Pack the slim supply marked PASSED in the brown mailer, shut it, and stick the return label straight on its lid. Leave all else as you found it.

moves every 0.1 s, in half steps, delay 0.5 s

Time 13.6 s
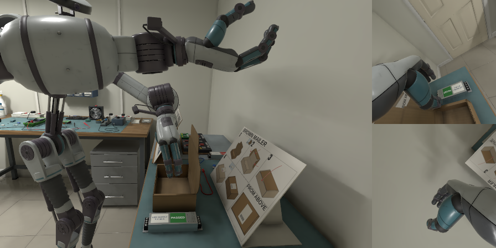C514 R540473359576435501564576489048t521523653i530592655m506592654e378500326 L491575388516599501477503597060t521482653i530402655m506402654e464539523

hold
hold
hold
L504524498
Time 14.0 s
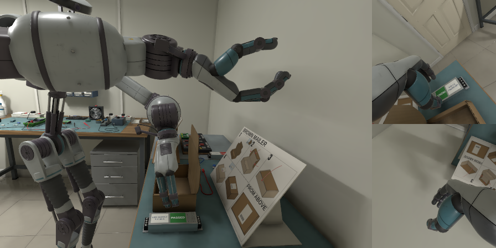C514 R545492350589458481543590502048t521523653i530592655m506592654e382497327 L493591381518598508492493599060t521482653i530402655m506402654e462539513

L508550499
L512574502
L513574501t500498500i500502500m500502500e486520493
L509566501t500495500i500506500m500505500e496504495
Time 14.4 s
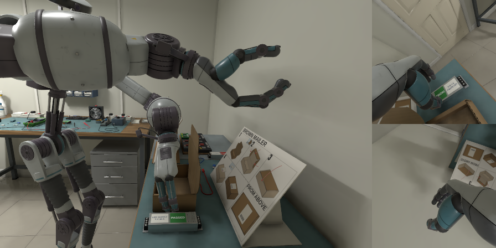C514 R546493350590460480541591503048t521523653i530592655m506592654e382496327 L493592381519598508492493599060t521482653i530402655m506402654e462539513

L504552500t500491500i500509500m500508500e505490496
L503532501t500490500i500506500m500505500e510484498
L503514501t500501500i500500499m500501500e511484500
L501506502t501488498i500509498m500503499e507492501
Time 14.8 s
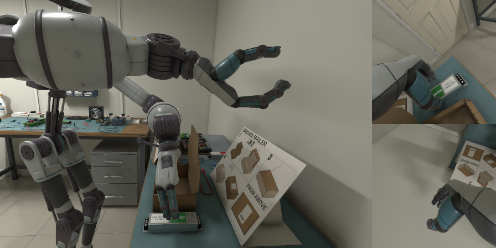C514 R546493350590460480541591503048t521523653i530592655m506592654e382496327 L495602381518598509492493599060t521482653i530402655m506402654e459543512

Lt502474494i500518496m500508497
Lt503464490i500525494m500512496
hold
Lt503465490i499525494m500512497
